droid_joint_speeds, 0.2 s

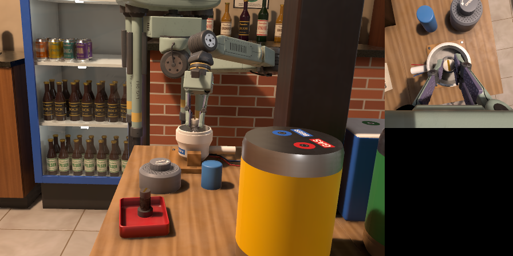R joints -67 93 73 133 -87 -82 137, 655 -42 132, 38 -18 -91, -43 -90 0, 23. Torso joints 576. Camera 1733 -359 427, -93 27 -27, 27 96 3

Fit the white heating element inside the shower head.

[0.00, 0.00, 0.01, 0.00, 0.01, 0.00, 0.00, 0.66, 0.000]
